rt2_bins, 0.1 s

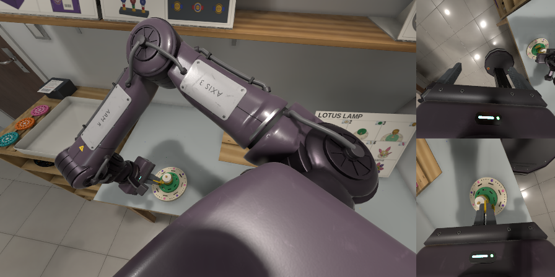R 408 -75 140, -10 -37 -92, -21 91 -35, 3. L 428 282 421, 0 0 -100, 0 -100 0, 110. Base. Head -45 54. Camera 108 -48 717, 42 -42 -80, -71 -71 0

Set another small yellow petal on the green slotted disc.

0 128 129 119 128 128 128 255 128 127 128 128 128 128 0 128 128 128 128 128
